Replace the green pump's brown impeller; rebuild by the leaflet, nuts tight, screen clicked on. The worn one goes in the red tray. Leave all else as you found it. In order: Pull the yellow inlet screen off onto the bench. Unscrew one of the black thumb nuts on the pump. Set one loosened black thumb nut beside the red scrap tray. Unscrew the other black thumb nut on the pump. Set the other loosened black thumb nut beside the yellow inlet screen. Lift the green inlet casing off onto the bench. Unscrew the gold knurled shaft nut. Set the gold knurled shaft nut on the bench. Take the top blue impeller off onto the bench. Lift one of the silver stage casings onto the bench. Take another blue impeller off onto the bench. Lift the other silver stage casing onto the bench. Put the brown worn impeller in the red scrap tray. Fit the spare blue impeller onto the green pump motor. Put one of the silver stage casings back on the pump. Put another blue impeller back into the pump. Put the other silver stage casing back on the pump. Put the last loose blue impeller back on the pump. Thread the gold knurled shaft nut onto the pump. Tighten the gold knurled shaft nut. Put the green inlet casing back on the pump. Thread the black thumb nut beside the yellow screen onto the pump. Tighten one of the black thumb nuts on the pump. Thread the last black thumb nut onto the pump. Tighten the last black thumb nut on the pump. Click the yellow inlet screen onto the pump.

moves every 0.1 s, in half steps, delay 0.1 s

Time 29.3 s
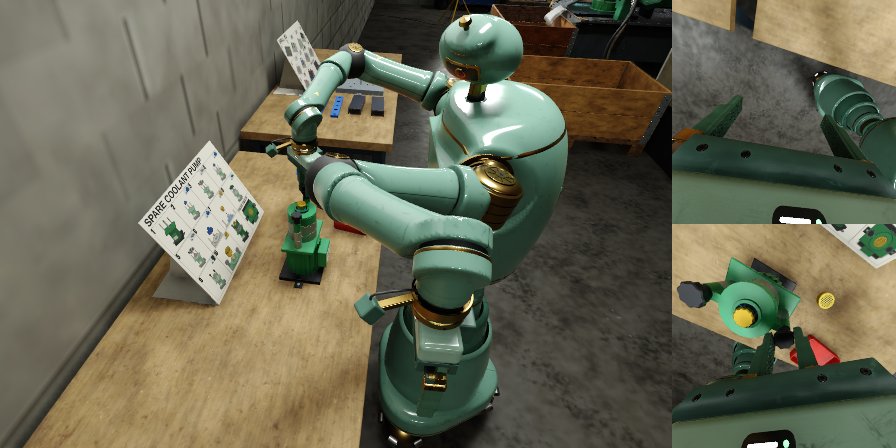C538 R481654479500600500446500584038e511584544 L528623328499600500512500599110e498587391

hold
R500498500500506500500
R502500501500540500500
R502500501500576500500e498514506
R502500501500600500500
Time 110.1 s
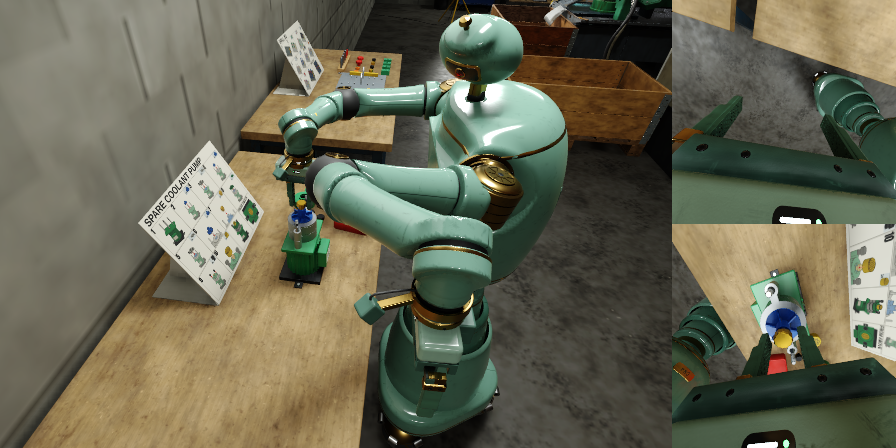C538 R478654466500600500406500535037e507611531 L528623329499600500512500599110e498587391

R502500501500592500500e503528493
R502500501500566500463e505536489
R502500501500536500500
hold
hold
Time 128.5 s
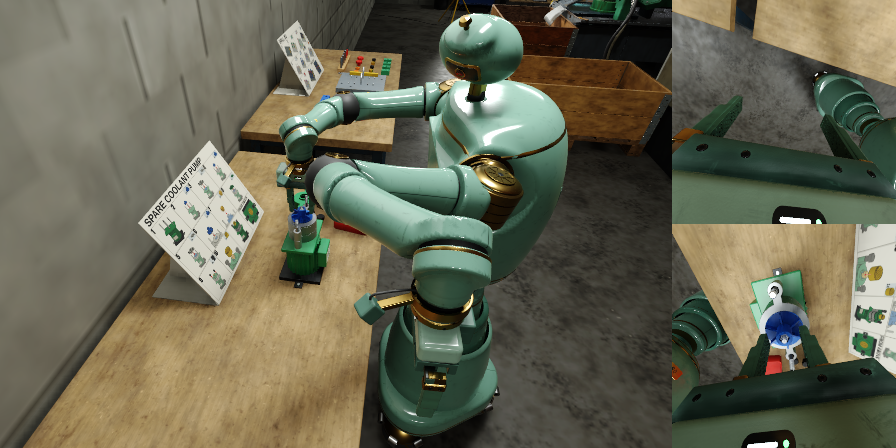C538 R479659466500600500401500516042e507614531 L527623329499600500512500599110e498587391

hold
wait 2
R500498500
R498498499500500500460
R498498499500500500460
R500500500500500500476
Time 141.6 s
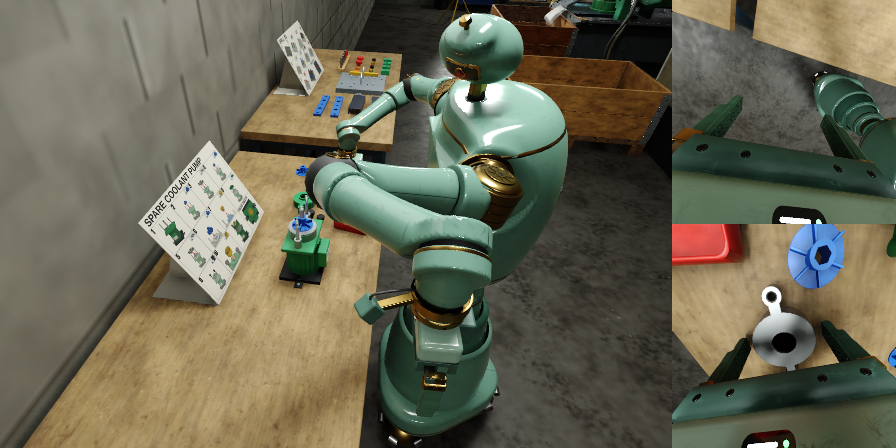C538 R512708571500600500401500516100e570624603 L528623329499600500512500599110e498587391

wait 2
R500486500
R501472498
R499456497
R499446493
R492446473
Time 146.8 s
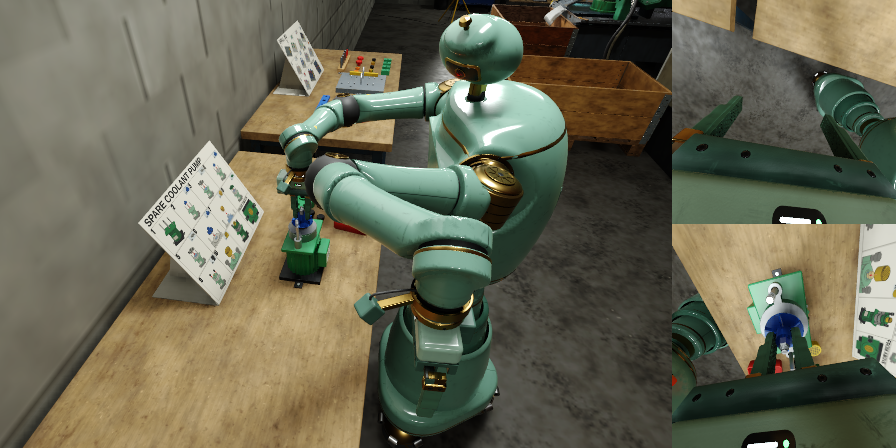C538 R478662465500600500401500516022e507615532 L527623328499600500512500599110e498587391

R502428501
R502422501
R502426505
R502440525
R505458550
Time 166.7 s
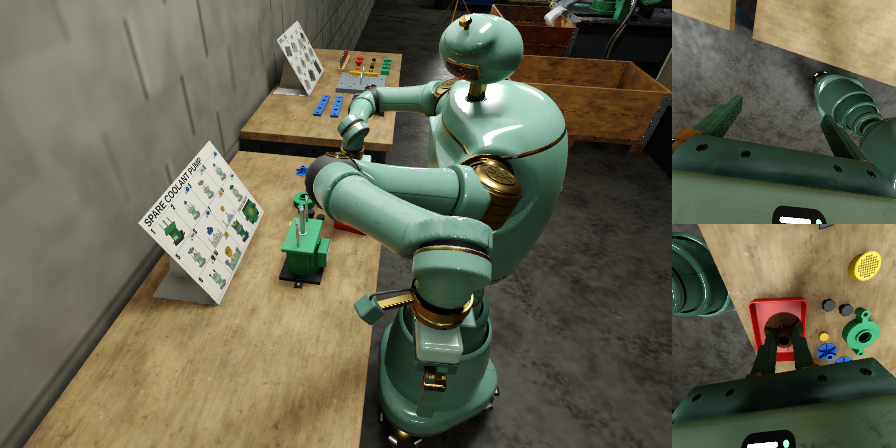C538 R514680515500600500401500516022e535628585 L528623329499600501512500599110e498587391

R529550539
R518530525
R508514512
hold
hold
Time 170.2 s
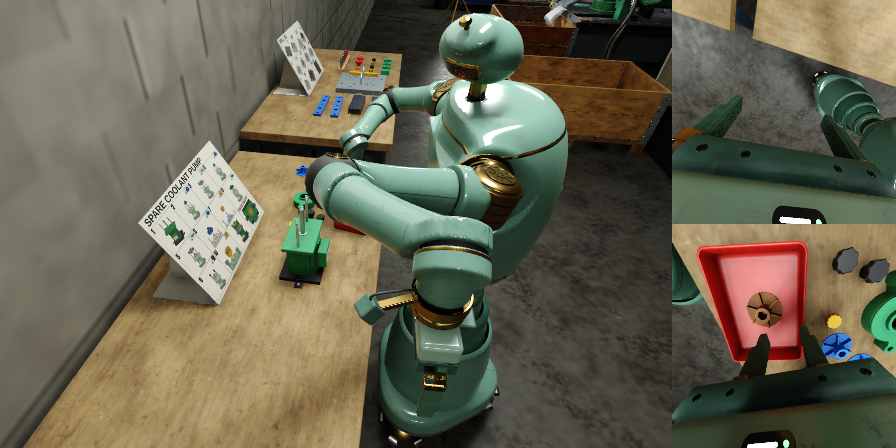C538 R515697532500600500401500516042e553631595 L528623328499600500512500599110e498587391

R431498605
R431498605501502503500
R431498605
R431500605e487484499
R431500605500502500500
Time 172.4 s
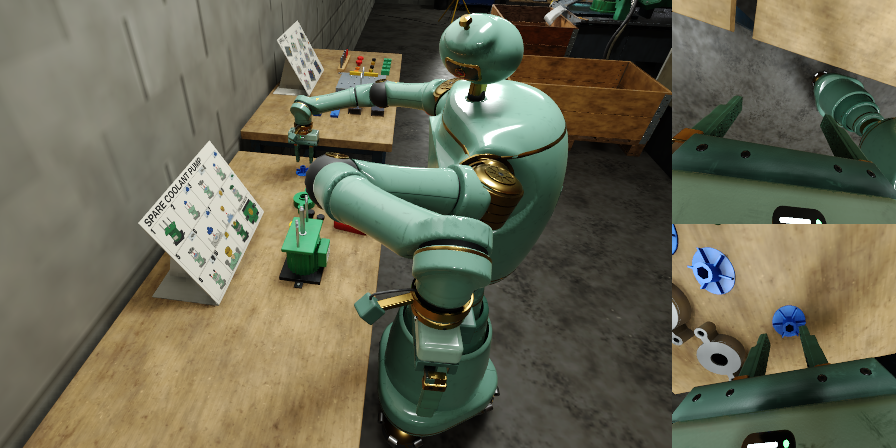C538 R472698599500600500402500520042e542625591 L528623329499600500512500599110e498587391

R491536505499520502500
R495532502499514502500
R499522502
R502512501
hold
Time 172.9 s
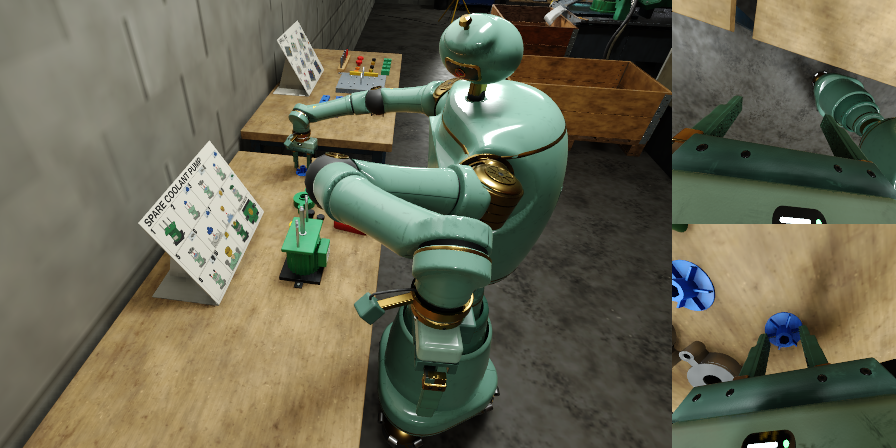C538 R470707599500600500405500531042e538630586 L528623329499600500512500599110e498587391

hold
R500498500
hold
R500498500
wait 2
R500498500500500500460
R500498500500500500460
R500500500500500500460
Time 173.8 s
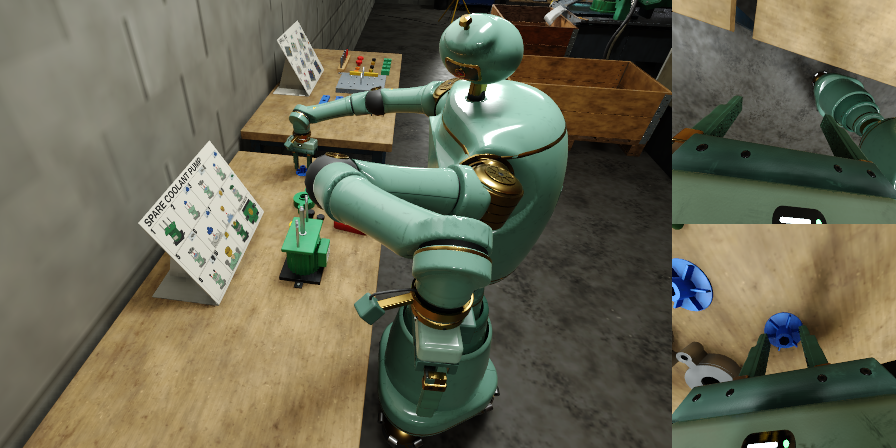C538 R470707599500600500405500531042e538630586 L528623329499600500512500599110e498587391

R502500501500500500481
hold
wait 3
R501492498
R501482498
R500464500
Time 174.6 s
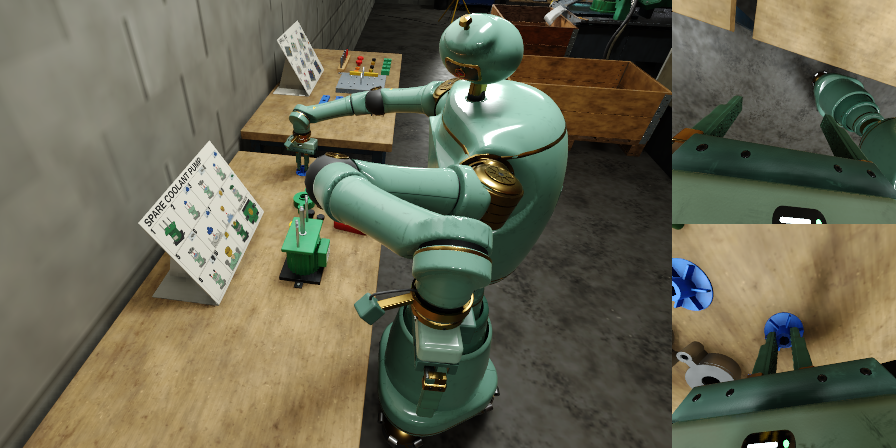C538 R470706599500600500405500531019e538630586 L527623329499600500512500599110e498587391

R502446501
R503438488500498500500
R504440469500494500500
R504446441499492497500
R505450411499490497500
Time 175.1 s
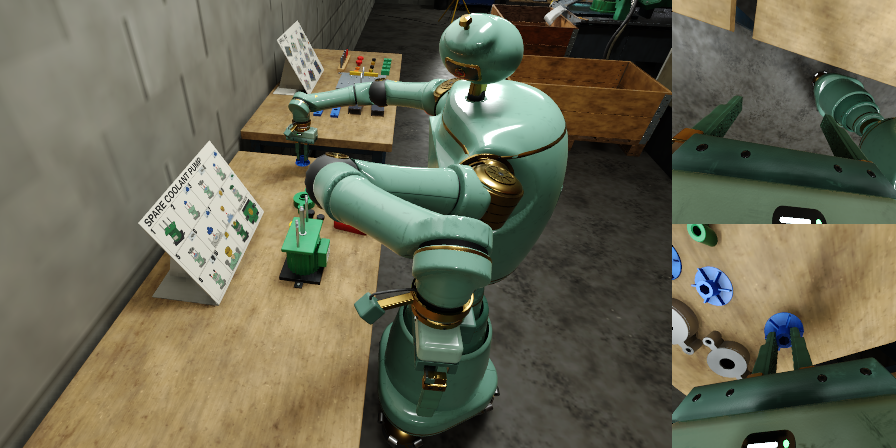C538 R470693596499600500404499529019e542623591 L528623329499600500512500599110e498587391

R507450392500488500500
R509448387498484499500
R508450384498482499500
R507450381498482499500
R509448382499482497500
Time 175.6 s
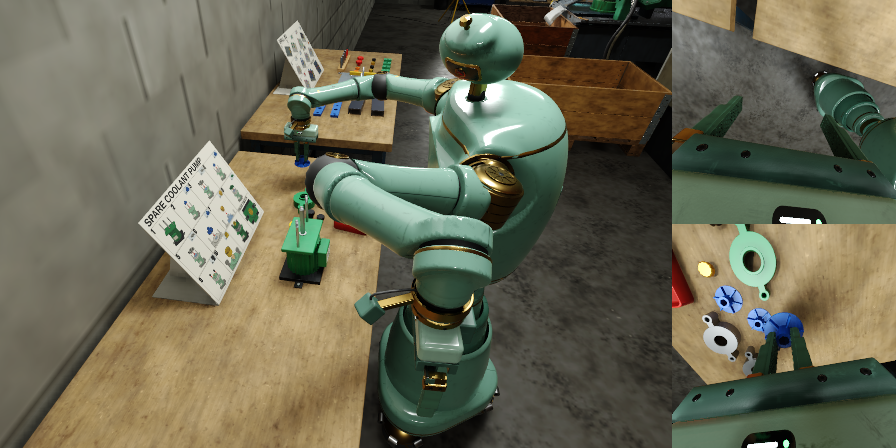C538 R472679569499600500401499517019e541618592 L528623329499600500512500599110e498587391

R509448382499480497500
R508448384498480499500
R506448383498480499500
R506450383500480500500
R508450384500480500500
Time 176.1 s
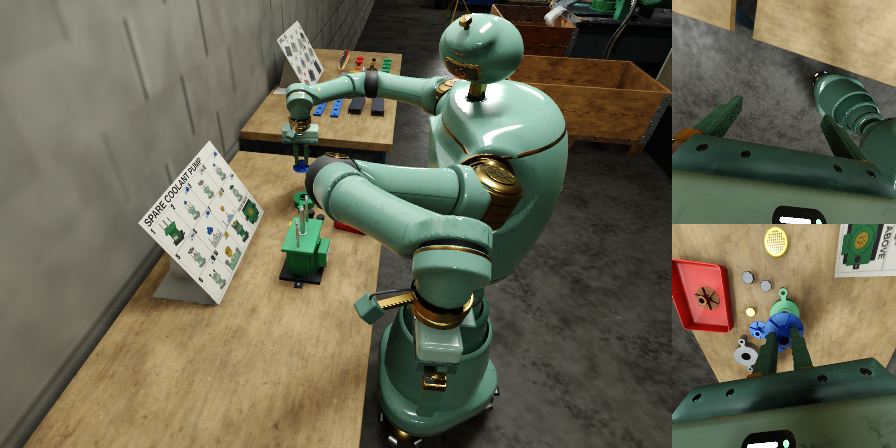C538 R474665537500600500400500499019e530613583 L528623329499600500512500599110e498587391

R510448385498480499500
R510448385498480499500
R508454384500480500500
R507462381500482500500
R509472378498484499500
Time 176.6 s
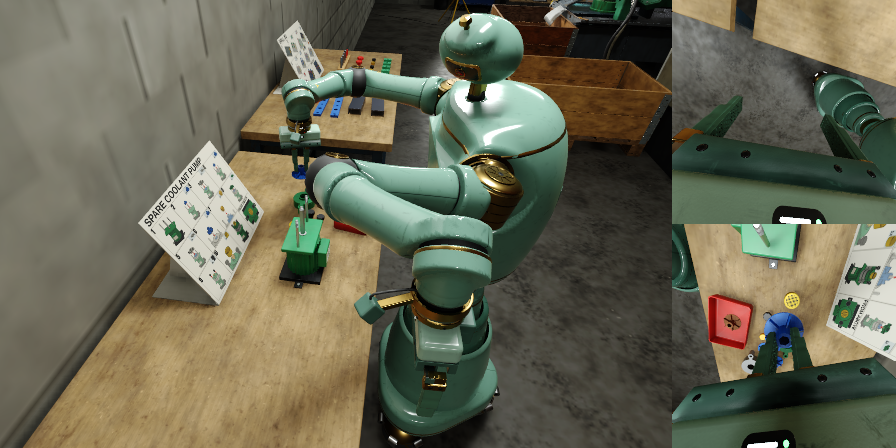C538 R476652505500600500402500480019e516606565 L528623329499600500512500599110e498587391

R509484378497484501500
R509494382499486502500
R509498393499490502500
R506500415499494502500
R504500445497496501500
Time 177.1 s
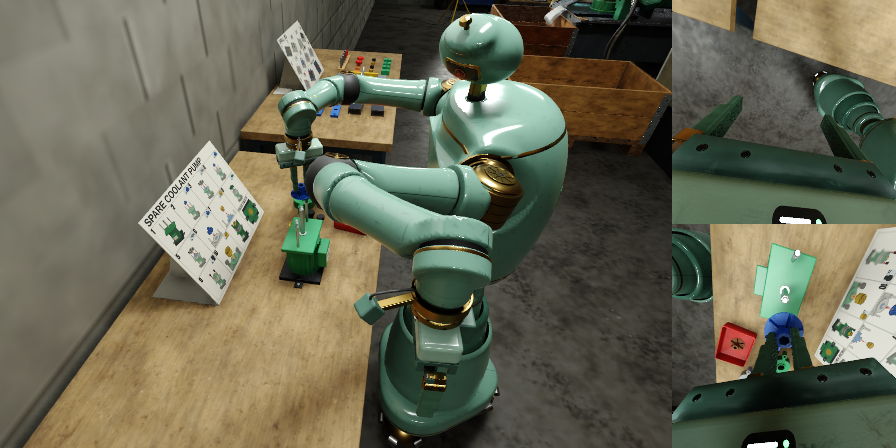C538 R478648473500600501406501467019e507602538 L527623328499600500512500599110e498587391

R501500472
hold
R501498498500500500500
hold
hold
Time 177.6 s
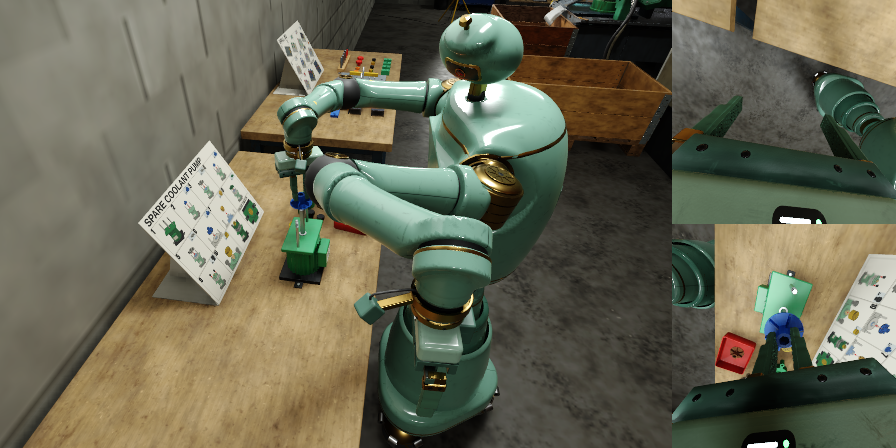C538 R478648465500600500406500465019e507602531 L527623329499600500512500599110e498587391

hold
R501510503
R503522503
R503524503
R501520503
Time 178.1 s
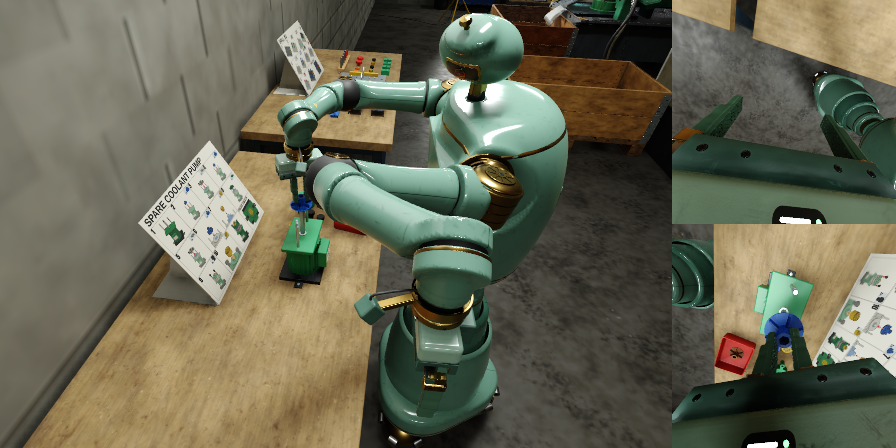C538 R478650465500600500406500465019e507604532 L528623328499600500512500599110e498587391

R500516500
R500514500
hold
hold
hold
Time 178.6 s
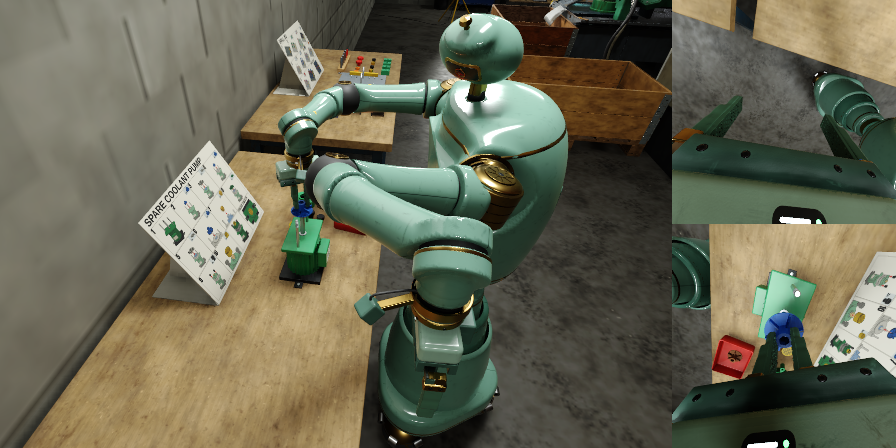C538 R478655466500600500406500465019e507607532 L528623328499600500512500599110e498587391

R502510501
R502524501
R500538500
R500544500
R502546501
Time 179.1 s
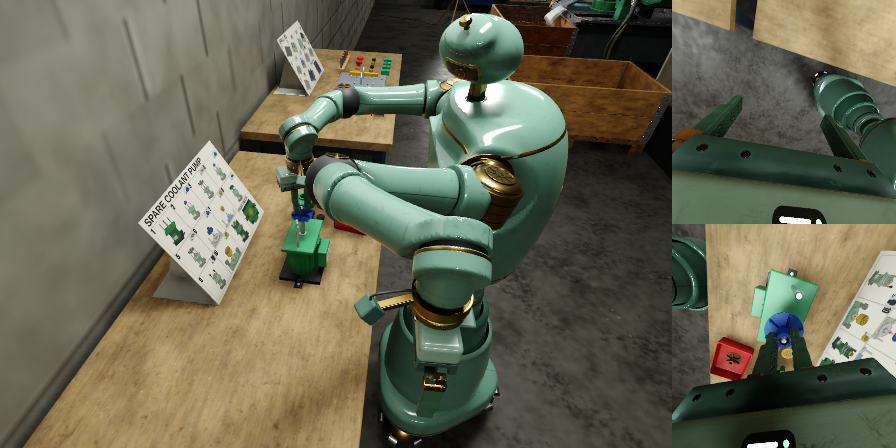C538 R478660465500600500406500465019e507610532 L528623328499600500512500599110e498587391

R502548501
R500544500
R500538500
R502528501
R502516501
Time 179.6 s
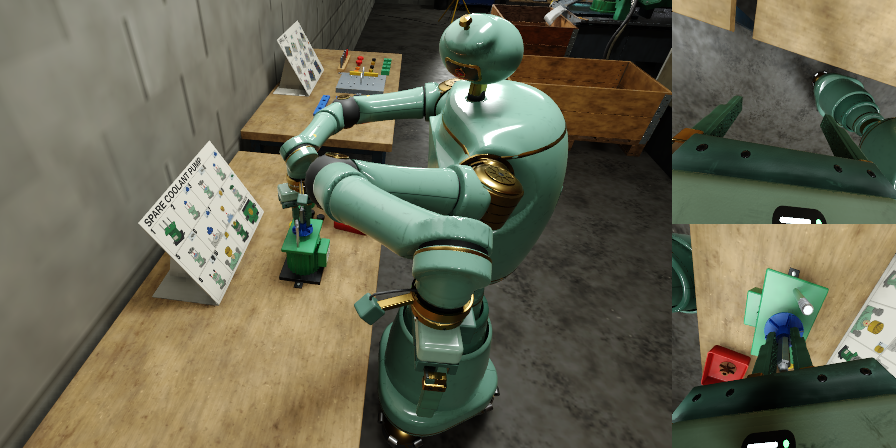C538 R478672465500600500406500465019e508617532 L528623328499600500512500599110e498587391

R502506501
hold
hold
R502502501
R502500501500500500523
hold
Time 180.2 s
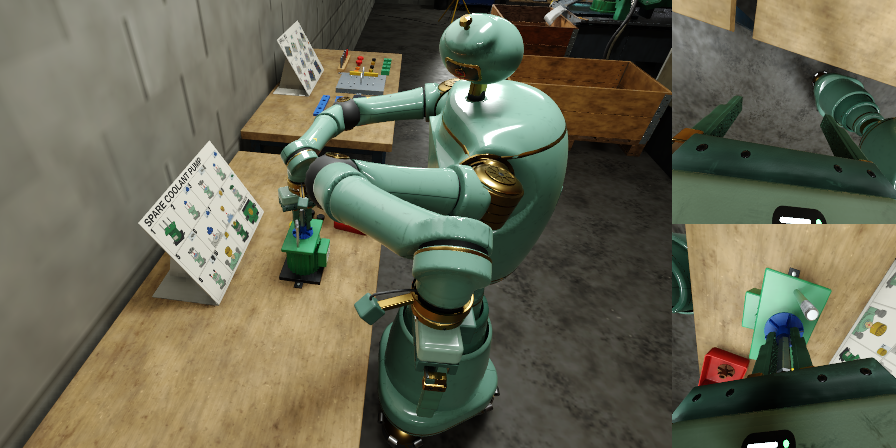C538 R479673465500600500406500465019e508618532 L528623328499600500512500599110e498587391

hold
hold
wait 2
R500486500
R500470500
R502450501
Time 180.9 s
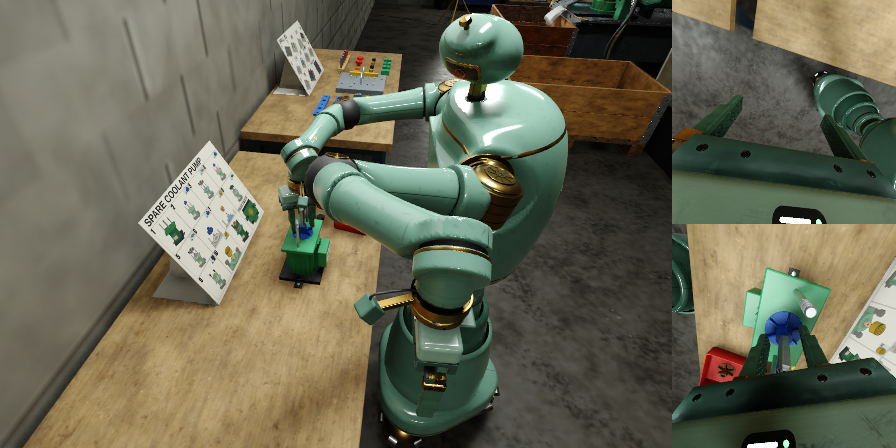C538 R478672466500600500406500465042e508618532 L527623328499600500512500599110e498587391

R502432501
R503420503
R504416510e499452508
R507436534e501468529
R512464559500502500540
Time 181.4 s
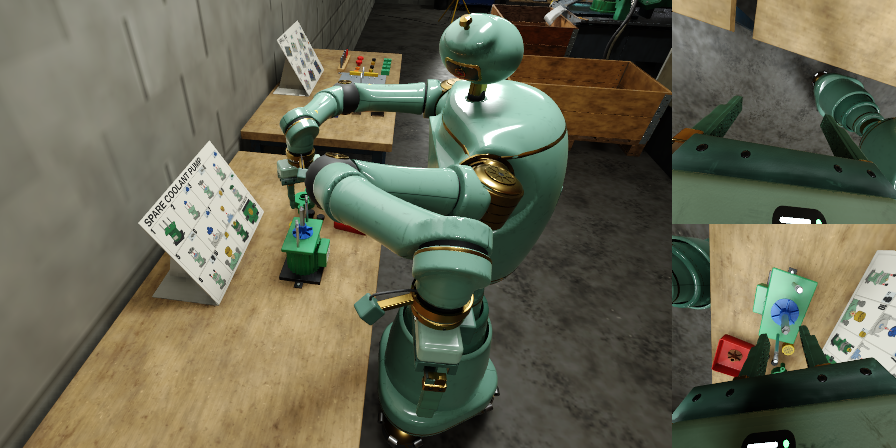C538 R479652467500600500406499465042e507607533 L528623328499600500512500599110e498587391

R518488590501506498540
R521502613501510498540
R524518621500512500518
R526532622501512498500
R526542622501512498500
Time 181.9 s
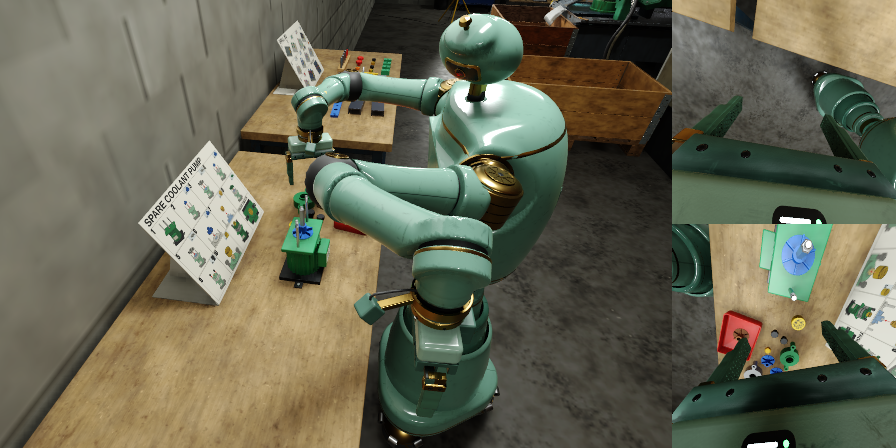C538 R484652494499600499404499473100e512606558 L528623329499600501512500599110e498587391

R525548619501514498500
R523552619503516499500
R523552619503516499500
R524550617501516498500
R525550615501516498500
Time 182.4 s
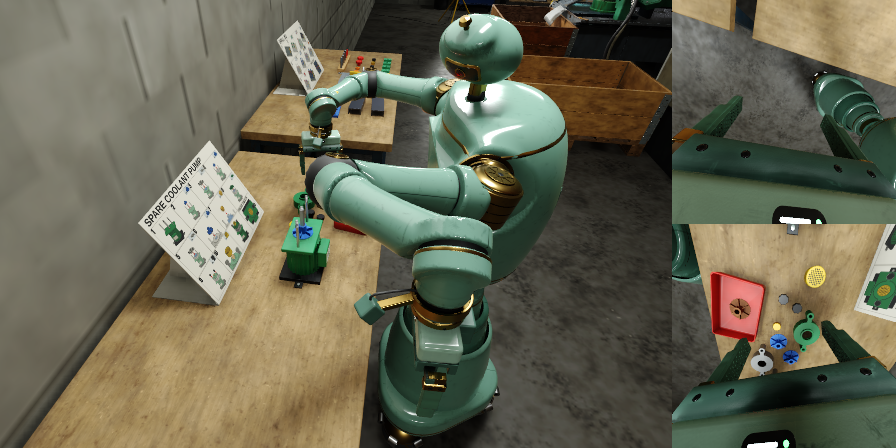C538 R490665527500600500401500486100e530614584 L527623329499600501512500599110e498587391

R525550615500516500500
R524548617502516501500
R524548617502516501500
R525548615500516500500
R523548614500514500500
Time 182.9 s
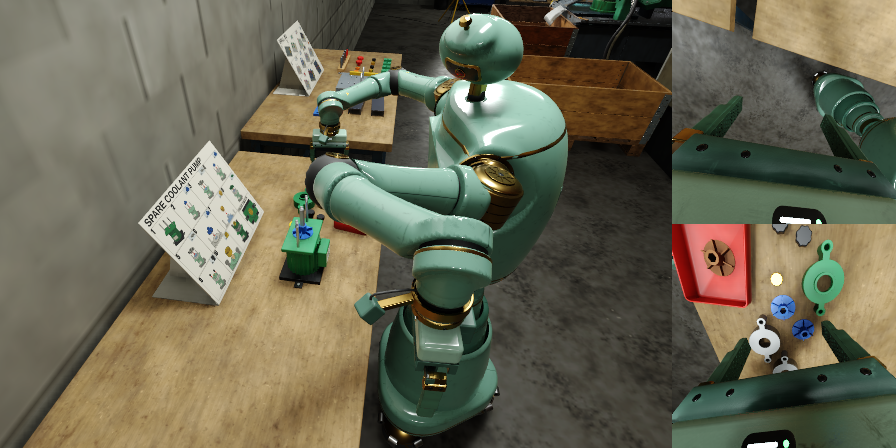C538 R497679558500600500400500501100e554617599 L528623329499600501512500599110e498587391

R522548616503514499500
R522548616502512501500
R523546614502512501500
R521542603502510501500
R518536586500506500500
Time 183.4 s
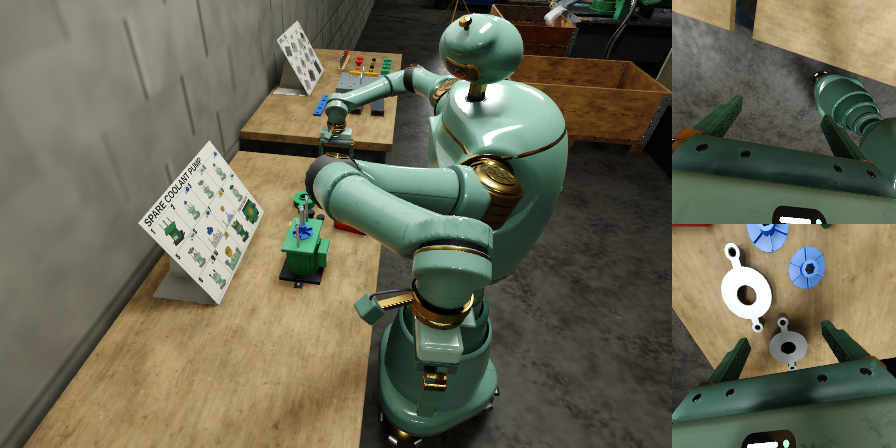C538 R503692590500600500401500513100e570617605 L528623329499600500512500599110e498587391

R512526559500504500500
R506518533
R503508512502502501500
hold
hold
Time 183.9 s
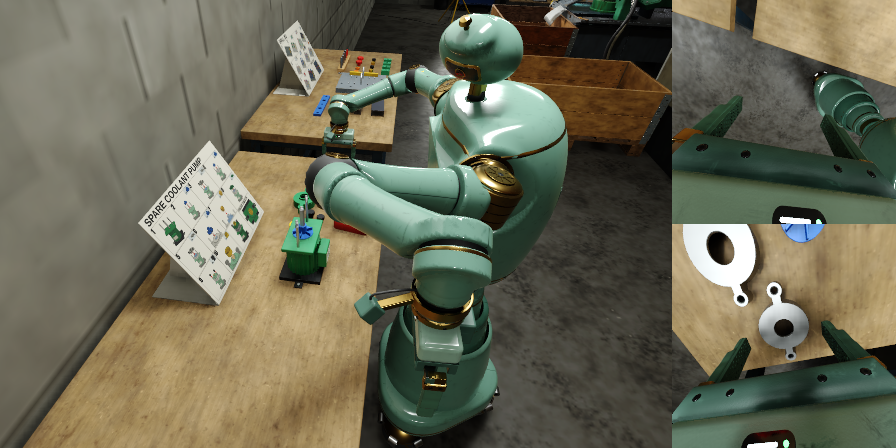C538 R505698601500600500401500516100e573617605 L528623329499600500512500599110e498587391

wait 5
R498500499
hold
hold
hold
R503508499
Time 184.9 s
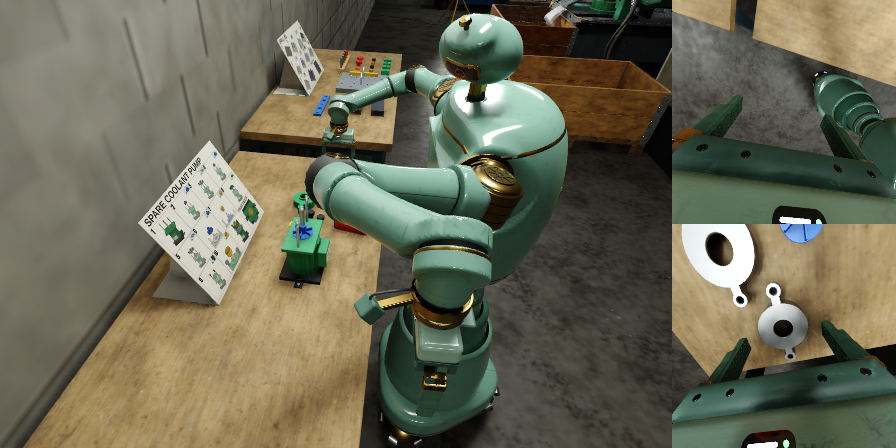C538 R505698601500600500401500516100e573617605 L528623329499600500512500599110e498587391

R503516499
R503528499
R502536501
R502532501
R500520500
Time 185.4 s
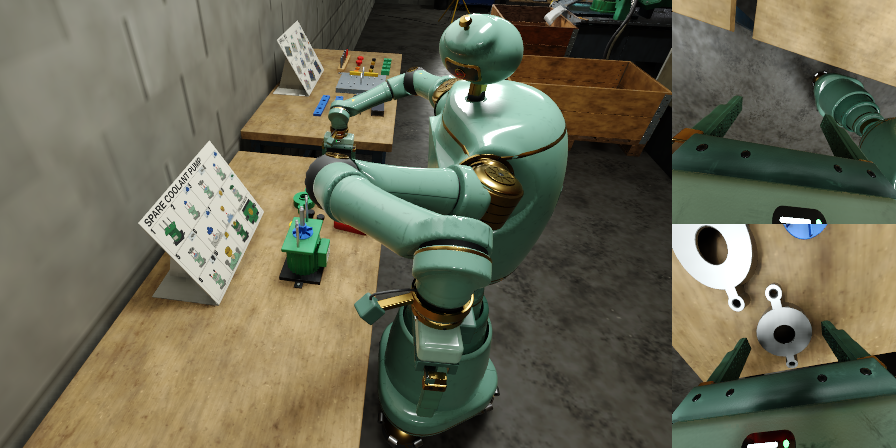C538 R505704601500600500401500516100e572619604 L528623329499600500512500599110e498587391

R501510498
hold
hold
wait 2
R500498500500500500460
R500498500500500500460
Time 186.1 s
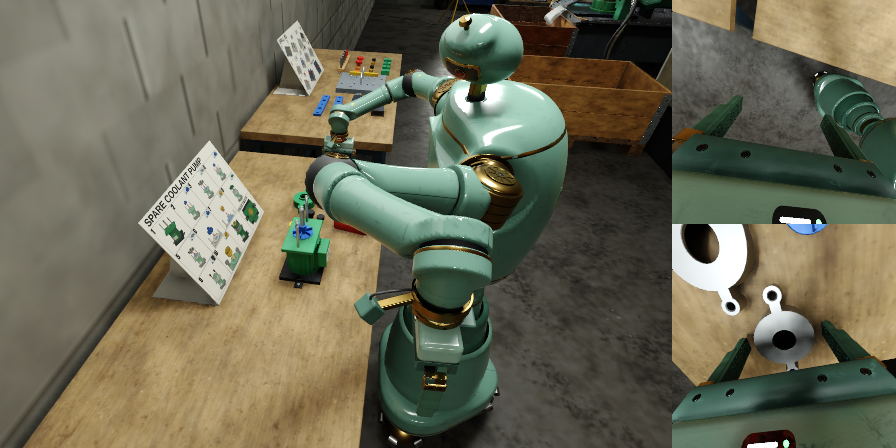C538 R505707601500600500401500516100e571620604 L528623329499600500512500599110e498587391

R500500500500500500460
R502500501500500500460
R502500501500500500490
R500500500500500500490
R500500500500500500490
hold
R500492500
R501480498
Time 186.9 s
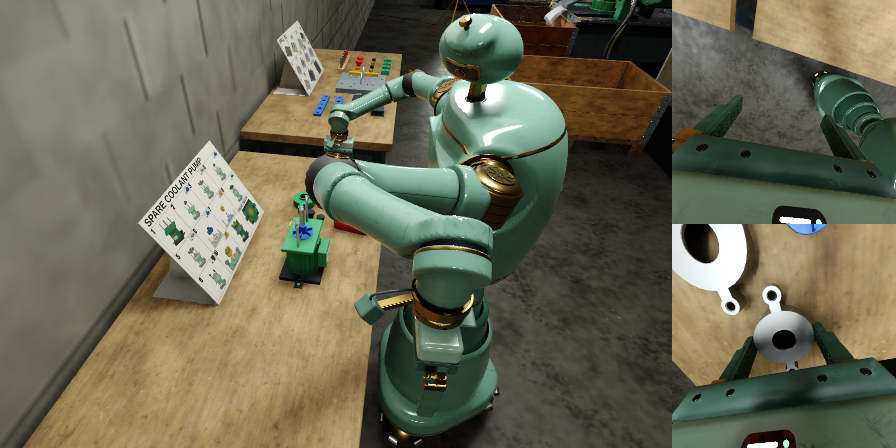C538 R505707601500600500401500516078e571620604 L528623329499600500512500599110e498587391

R501462498
R501444498
R499434487
R493438465
R488444436
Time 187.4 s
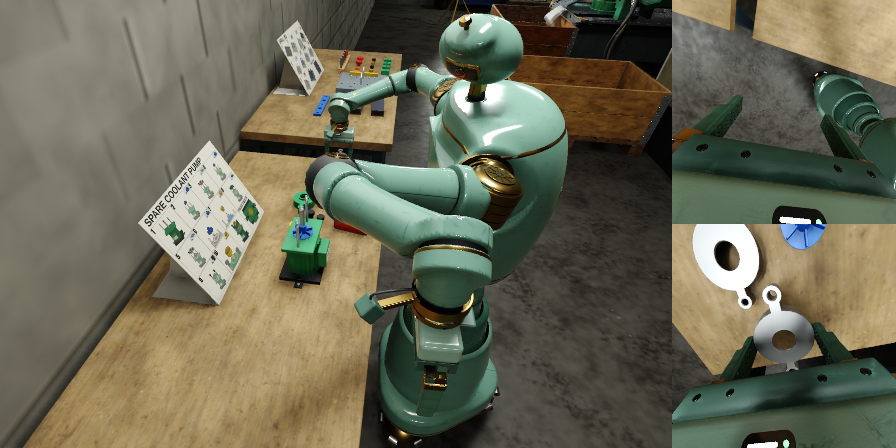C538 R505694598500600500401500516078e574616605 L528623329499600500512500599110e498587391

R483448408
R479448391e464500493
R477446386e448498489
R477446386
R478446384
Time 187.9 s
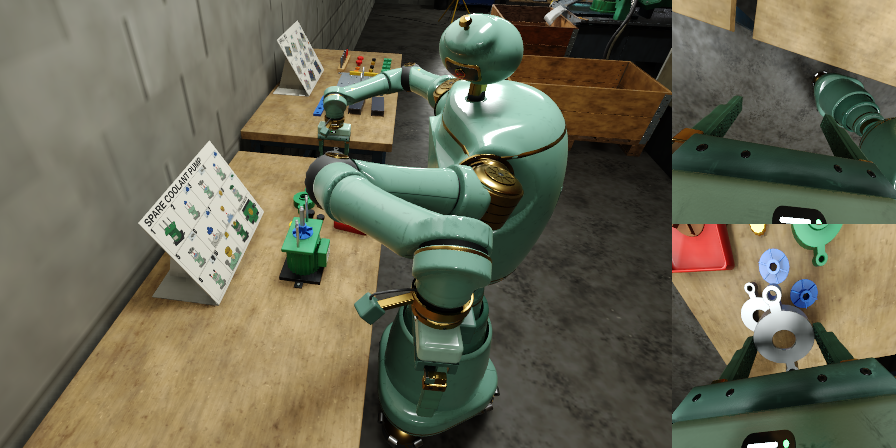C538 R500679572500600501401500516078e566615604 L528623329499600500512500599110e498587391

R478446384
R478446384
R478446384
R478446384
R478446384
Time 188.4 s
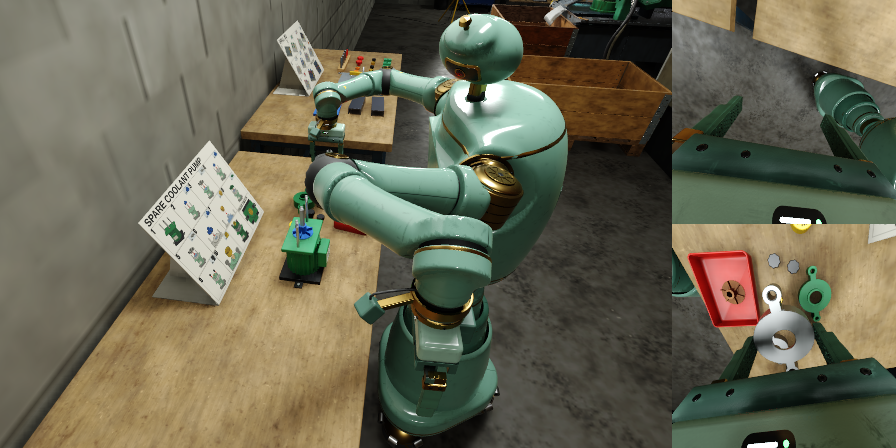C538 R493665541500600501401500516078e545616595 L527623329499600500512500599110e498587391

R478444384
R477444386
R479446387
R478452384
R477460381
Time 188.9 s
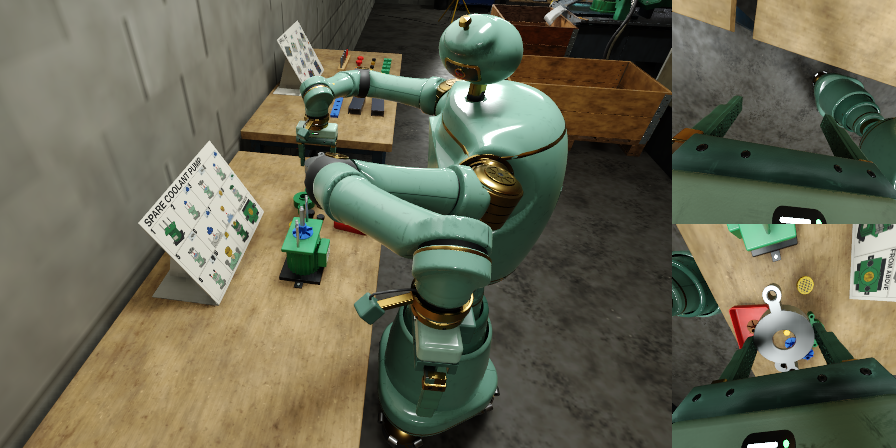C538 R487650509500600501401500516078e522610574 L527623329499600500512500599110e498587391

R478474378
R476490377
R477502381
R479508391
R482508414
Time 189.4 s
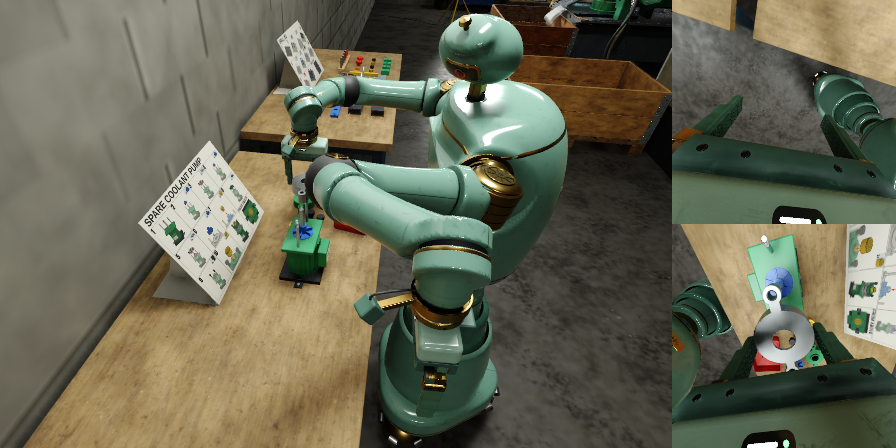C538 R481647476501600501401501516078e508605544 L527623328499600500512500599110e498587391

R489504445
R495502472
R498500490
hold
hold
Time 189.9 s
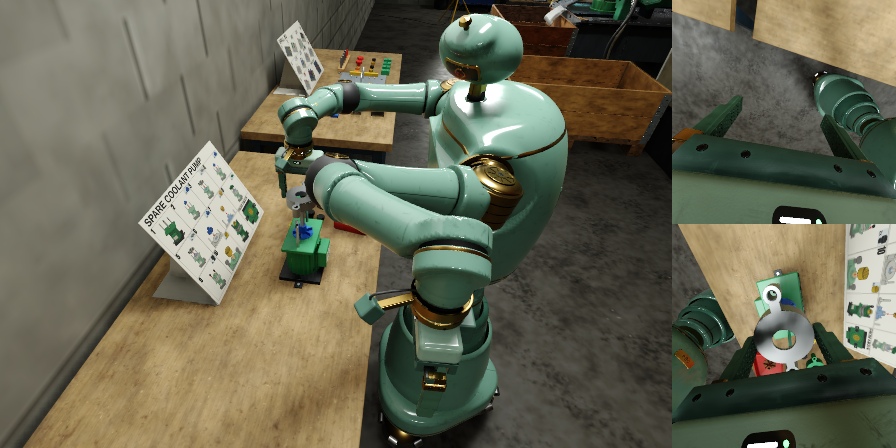C538 R478648465500600500401500516078e507605531 L527623329499600500512500599110e498587391

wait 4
R501500503
hold
R502498501
hold
hold
R502506501
R502516501
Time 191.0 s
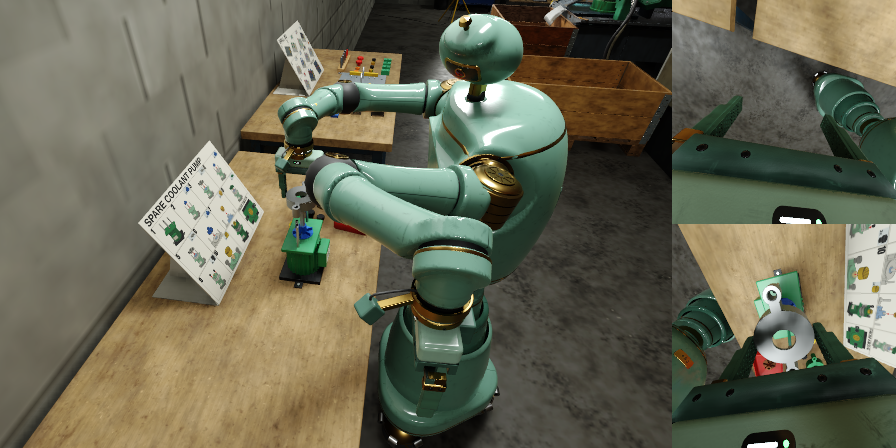C538 R478648465500600500401500516078e507605531 L527623328499600500512500599110e498587391

R502518501
R502514501
R502512501
R500510500
hold
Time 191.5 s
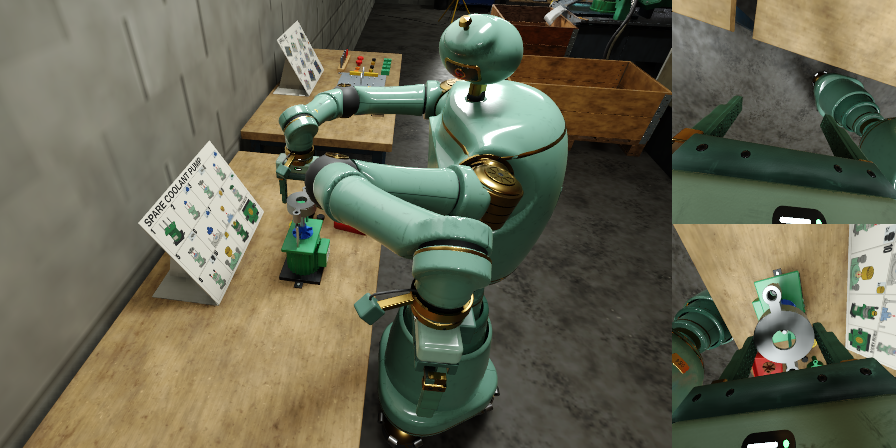C538 R479653466500600500401500516078e507608531 L527623328499600500512500599110e498587391

R502500501
R502498501
hold
R503500499
R503512499
R502524501
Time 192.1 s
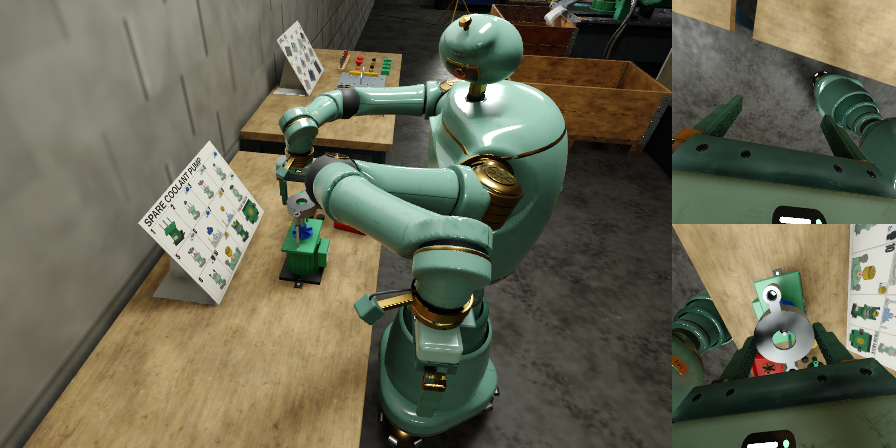C538 R479654465500600500401500516078e507609531 L527623328499600500512500599110e498587391

R502538501
R502546501
R502550501
R502550501
R502546501
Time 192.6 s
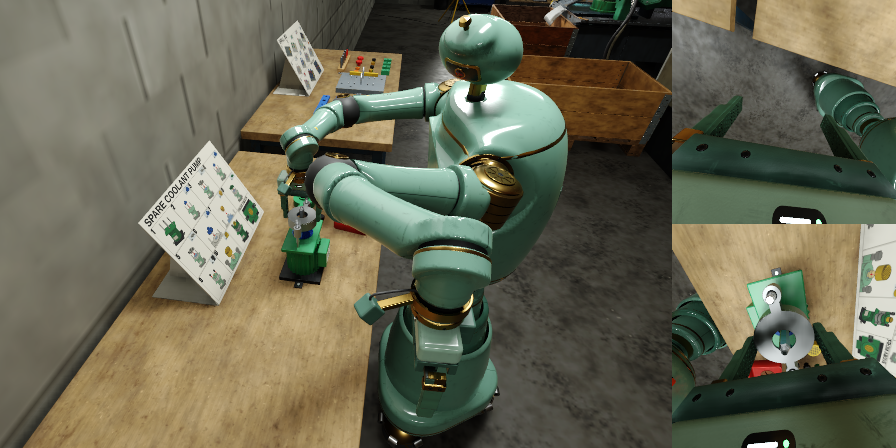C538 R479666466500600500401500516078e507616532 L527623328499600500512500599110e498587391

R502540501
R502530501
R502518501
R502506501
hold
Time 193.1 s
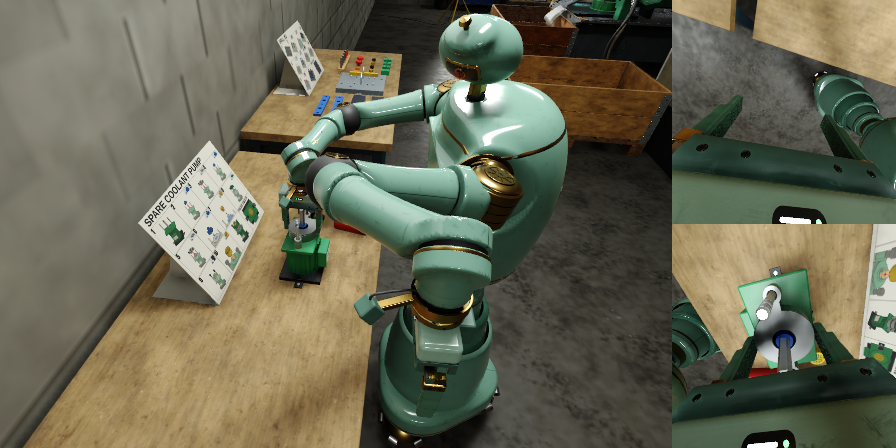C538 R479674466500600500401500516078e508622532 L528623328499600500512500599110e498587391

hold
R502500501
R502500501500500500522
hold
hold
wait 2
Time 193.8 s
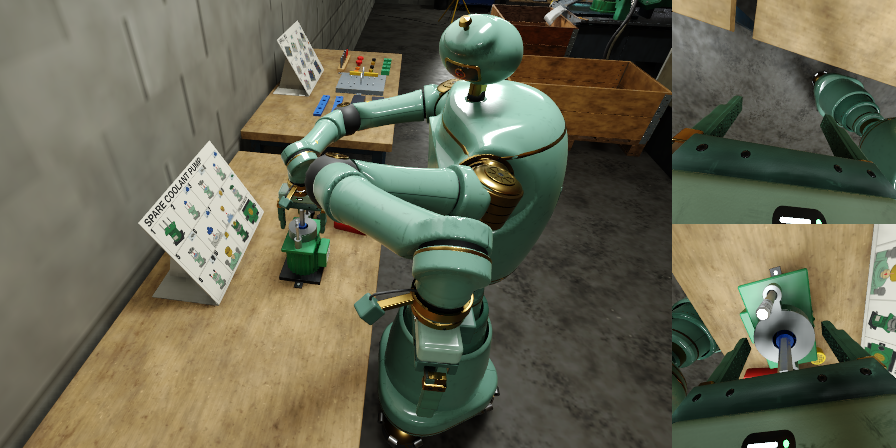C538 R479674466500600500401500516100e508622532 L528623328499600500512500599110e498587391

hold
R500484500
R500470500
R502450501
R502434501
R501418503
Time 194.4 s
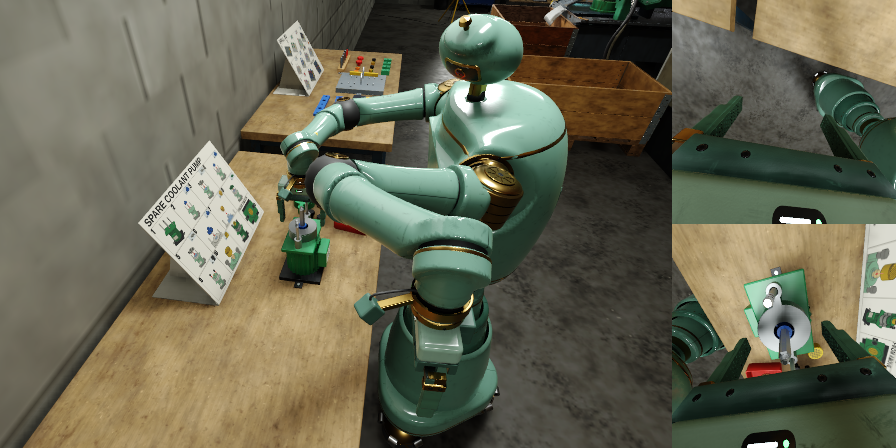C538 R479666466500600500401500517100e508618532 L527623328499600500512500599110e498587391

R502414510
R504434532
R506462557500500500460
R508486588498500499460
R509502612501500498463
